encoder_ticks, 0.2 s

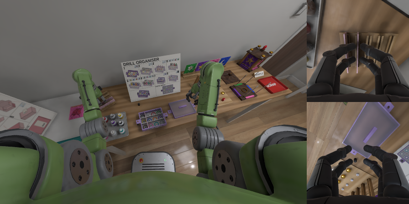R joints 11 -22 90 49 111 158 47, 469 -277 122, 0 0 -100, 61 79 0, 26, tips 18 -21 146, 18 21 147, -18 21 147, -18 -21 147. L joints 23 4 56 50 55 -141 -110, 519 380 48, 0 -1 -100, 78 62 0, 8, tips 19 12 147, 18 -12 147, -18 -12 147, -18 12 146. Torso joints 669. Base. Camera 102 -1 701, 52 -1 -85, -2 -100 0
2179,1796,3069,2607,3308,3850,2585,26,18,-21,146,18,21,147,-18,21,147,-18,-21,147,2308,2088,2683,2619,2675,444,802,8,19,12,147,18,-12,147,-18,-12,147,-18,12,146,669,0,0,2048

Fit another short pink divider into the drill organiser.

2179,1796,3070,2607,3308,3850,2585,26,18,-21,147,18,22,147,-18,22,147,-18,-21,147,2305,2088,2660,2631,2649,470,788,8,19,12,147,18,-13,147,-18,-12,147,-18,12,146,669,0,0,2048
